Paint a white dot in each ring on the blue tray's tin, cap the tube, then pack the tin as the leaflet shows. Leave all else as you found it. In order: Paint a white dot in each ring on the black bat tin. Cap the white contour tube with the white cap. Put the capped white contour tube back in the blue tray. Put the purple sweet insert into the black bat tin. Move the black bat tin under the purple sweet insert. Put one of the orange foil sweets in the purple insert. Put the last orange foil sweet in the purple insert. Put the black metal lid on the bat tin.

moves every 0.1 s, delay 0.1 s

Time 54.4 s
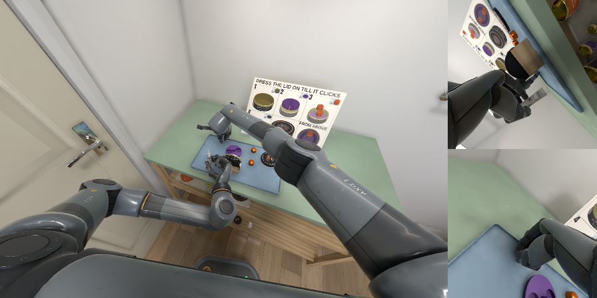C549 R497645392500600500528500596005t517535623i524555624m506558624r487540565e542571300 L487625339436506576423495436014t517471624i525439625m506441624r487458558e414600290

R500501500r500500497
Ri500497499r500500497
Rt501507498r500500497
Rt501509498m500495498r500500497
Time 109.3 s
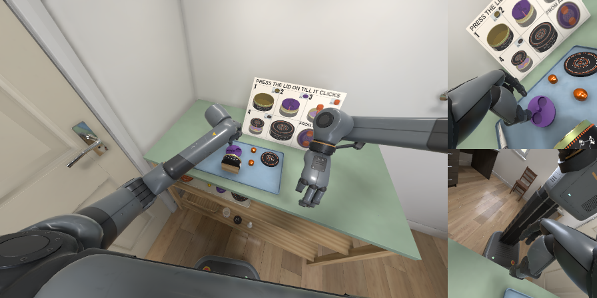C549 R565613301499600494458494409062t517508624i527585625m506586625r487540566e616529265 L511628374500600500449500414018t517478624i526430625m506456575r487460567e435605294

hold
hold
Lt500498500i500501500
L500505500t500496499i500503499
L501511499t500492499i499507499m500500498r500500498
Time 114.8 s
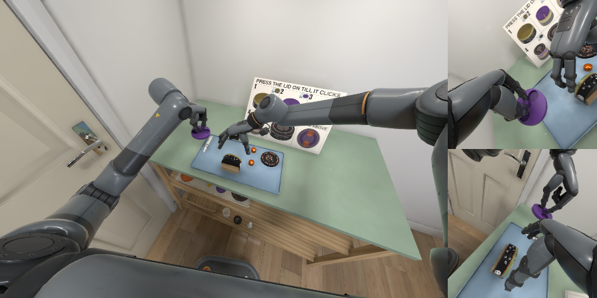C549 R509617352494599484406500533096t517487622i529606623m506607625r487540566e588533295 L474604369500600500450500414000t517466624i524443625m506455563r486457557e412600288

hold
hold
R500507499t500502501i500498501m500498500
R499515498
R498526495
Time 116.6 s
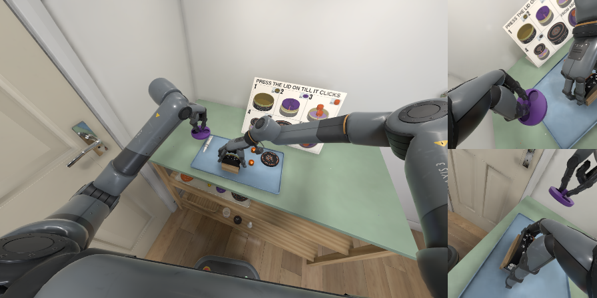C549 R508636349494599484406500533094t517493623i529605624m506602625r487540566e587545297 L474604369500600500450500414000t517466624i524443625m506455563r486457557e412600288

Rt500498500m500496500
Rt500500501m500499500
Rt500504501i500497501m500498500r500500498
Rr500500497
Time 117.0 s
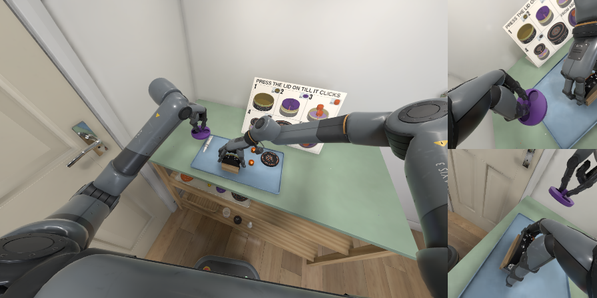C549 R508636349494599484406500533093t517493624i529604624m506600625r487540566e587545297 L474604369500600500450500414000t517466624i524443625m506455563r486457557e412600288

Rt500504501i500496501m500497500
Rt500503501i500496501m500496500r500500497
Rt500503501i500496501r500500497
hold
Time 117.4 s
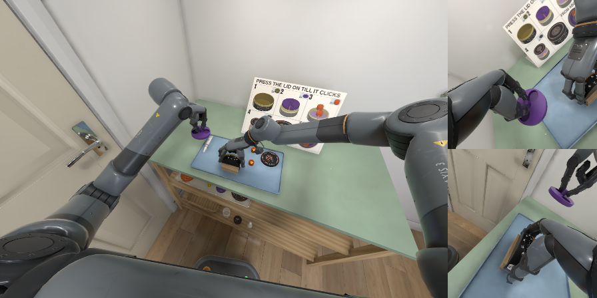C549 R508636349494599484406500533087t517496625i529601625m506599625r487540563e587545297 L474604369500600500450500414000t517466624i524443625m506455563r486457557e412600288

R500500500r500501497
R501496501
R501492503
R503489510
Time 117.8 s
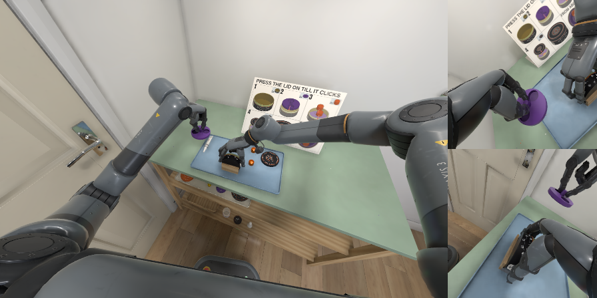C549 R508635349494599484406500533087t517497625i528601625m506599625r487541559e587544297 L474604369500600500450500414000t517466624i524443625m506455563r486457557e412600288

R506490518
R507493524504500499500
R507497526511500496500
R507500527518500493500
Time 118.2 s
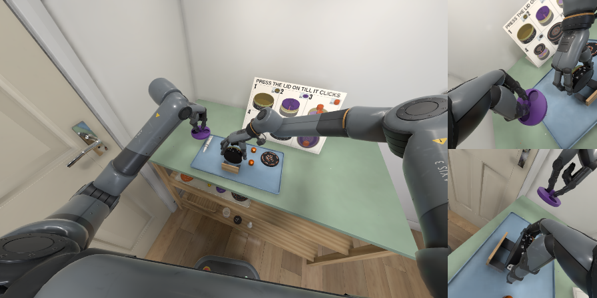C549 R511632358496599489406500533087t517497625i528600625m506599625r487541559e585544297 L474604369500600500450500414000t517466624i524443625m506455563r486457557e412600288

R505502526523500492500
R504503525525500491500
R504504525526500491500
R504505524524500492500
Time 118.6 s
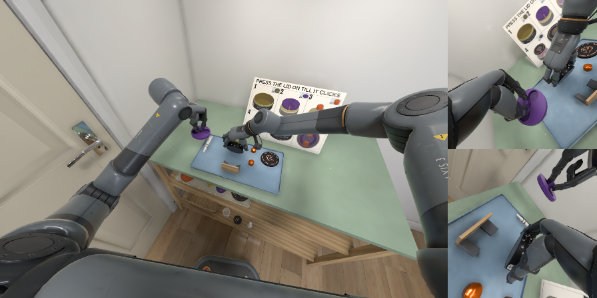C549 R514633371508597523406500533087t517497625i528600625m506599625r487541559e584541298 L474604369500600500450500414000t517466624i524443625m506455563r486457557e412600288

R503506521521500493500
R502507513514500495500
R501508504506500498500
R500508498
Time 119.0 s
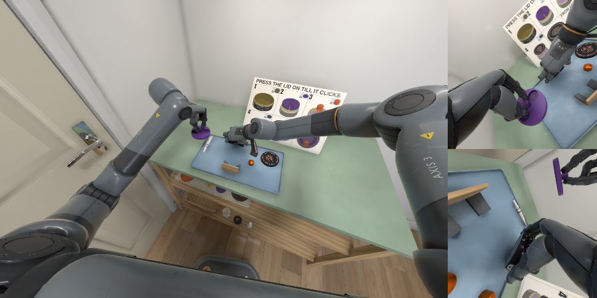C549 R515635379516587547406500533087t517497625i528600625m506599625r487541559e580541299 L474604369500600500450500414000t517466624i524443625m506455563r486457557e412600288

R498506494
R497505492
R497506492
R497507492
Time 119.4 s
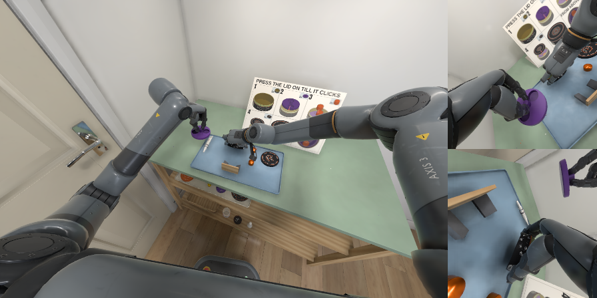C549 R514638377516587547406499534087t517497625i528600625m506599624r487541559e580541300 L474604369500600500450500414000t517466624i524443625m506455563r486457557e412600288

R498507493i501500500r500501499
R499507494
R499508495
R498508495t500501500m500498500
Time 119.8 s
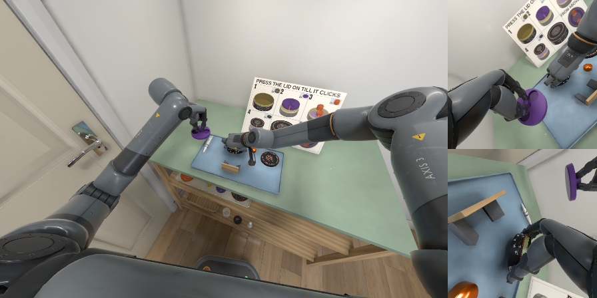C549 R513641374516587547406500534086t517497625i528600625m506599624r487542558e579542300 L474604369500600500450500414000t517466624i524443625m506455563r486457557e412600288

R498507496t500499500m500501500r500499501
R499505497i500501500
R500502499t500498500i500502500m500502500
Rt500498499i500502499m500502500
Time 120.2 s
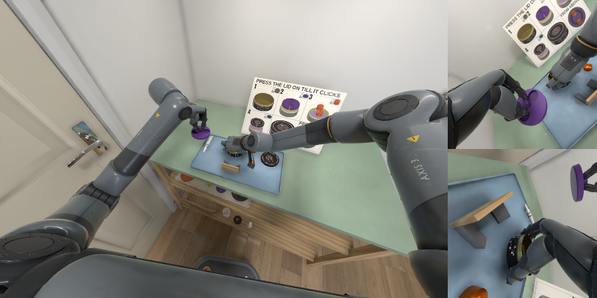C549 R513644372516587547406500534090t517495624i529601625m506601624r487541559e578543300 L474604369500600500450500414000t517466624i524443625m506455563r486457557e412600288

Rt500496499i500503499m500504500
Rt500495498i500505498m500506500r500500503
Rt500495499r500499505
Rr500499506
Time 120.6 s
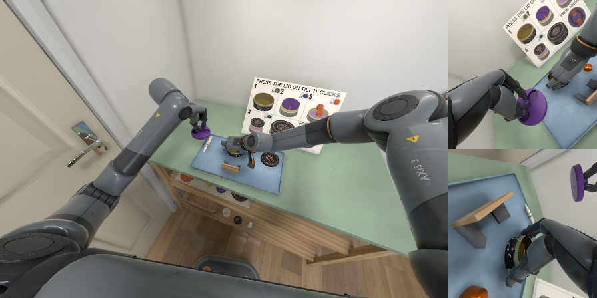C549 R513644372516587547406500534096t517491623i529602625m506605624r487541561e578543300 L474604369500600500450500414000t517466624i524443625m506455563r486457557e412600288

Rt500497499
hold
Rr500500501
hold
Rr500500501
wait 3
R500500500500501500500
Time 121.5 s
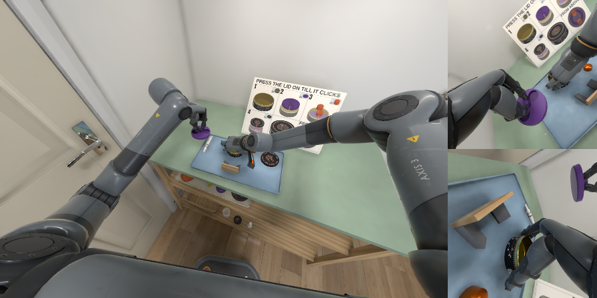C549 R513644372516587547406500534096t517487622i529602625m506607624r487540567e578543300 L474604369500600500450500414000t517466624i524443625m506455563r486457557e412600288

R500499500
R500493499
R500486499
R501478500500501500500
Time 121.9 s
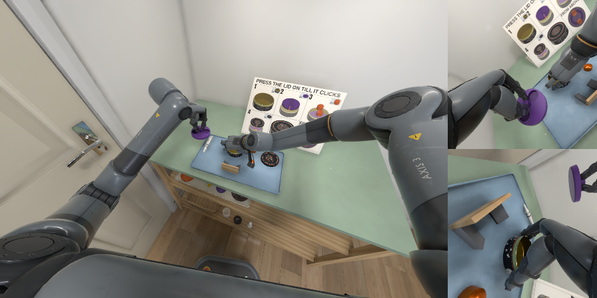C549 R513642372517587547406500534096t517487622i529602625m506607624r487540567e578542300 L474604369500600500450500414000t517466624i524443625m506455563r486457557e412600288

R505473499
R522469497498504502500
R539468493496507504500
R548467491495508504500
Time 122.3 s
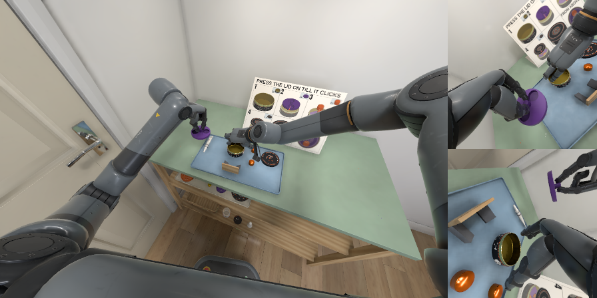C549 R520630371517588545408498539096t517487622i529602625m506607624r487540567e582531297 L474604369500600500450500414000t517466624i524443625m506455563r486457557e412600288

R552467490494508504500 L503500500500498500500
R551467490494508504500 L513505501500488500500
R550467490494508504500 L524511502500478500500
R552466491494509504500e529486463 L530513503500473501500
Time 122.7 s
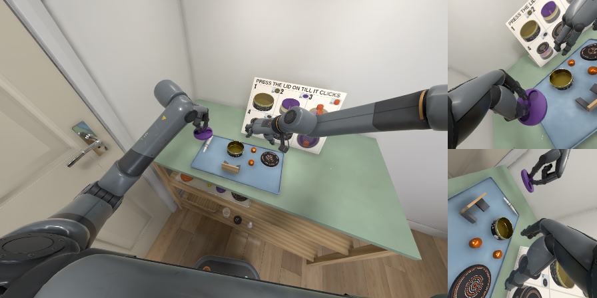C549 R541615366516592536413496550096t517487622i529602625m506607624r487540567e598522284 L478606370500600500461500408000t517466624i524443625m506455563r486457557e414601289

R552468491494508504500e526489463 L531514502500471501500
R547472492495507504500e521493467 L531513502500472501500
R537476493496506503500e517499473 L530514503500472500500
R523484496497505501500e511502483 L530514503500472500500
